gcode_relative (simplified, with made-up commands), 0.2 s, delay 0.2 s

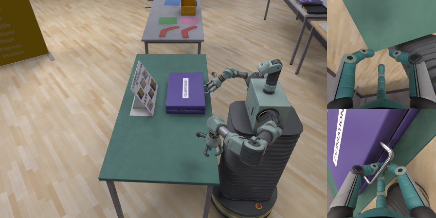R 320 -505 63, 66 -1 -75, -75 1 -66, 0, tips 0 -8 145, 5 2 147, -6 2 146. L 357 266 181, 0 0 -100, 17 -99 0, 40, tips 0 28 147, 24 -14 146, -24 -14 147. Base. Camera 536 1224 1354, 7 -75 -66, -100 -6 -4

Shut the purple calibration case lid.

T1 G91 G1 X-0.2 Y0.9 Z-3.9 A0.0 B0.0 C0.0 S14.8
T2 G91 G1 X0.0 Y0.0 Z0.0 A0.0 B0.0 C0.0 S39.9
